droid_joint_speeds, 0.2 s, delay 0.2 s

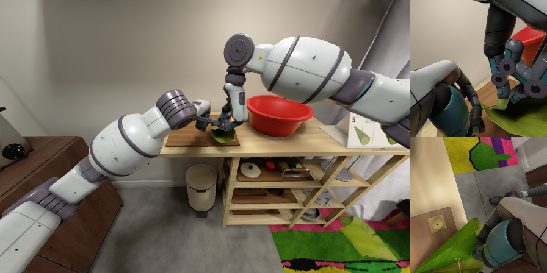R joints 128 37 -78 99 -75 101 25, 735 -63 123, 33 48 -81, -70 -45 -56, 0, tips 22 51 152, 25 66 154, 9 56 78. L joints 92 31 -49 120 24 -82 49, 785 -1 96, 39 -13 -91, -88 22 -41, 0, tips 24 -51 133, 28 -66 136, 9 -56 79. Torso joints 278. Base. Head 0 36. Camera 266 0 403, 81 0 -58, 0 -100 0

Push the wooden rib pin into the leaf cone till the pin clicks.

[0.00, 0.00, 0.00, 0.00, 0.00, 0.00, 0.00, 1.00, 0.000, 0.000, 0.000, 0.000, 0.000, 0.000, 0.000, 0.000, 0.000, 0.00, -0.01, 0.00, -0.02, -0.01, 0.00, 0.00, 1.00, 0.000, 0.000, 0.000, 0.000, 0.000, 0.000, 0.000, 0.000, 0.000, 0.000, 0.000, 0.000, 0.00, 0.00, 0.00]
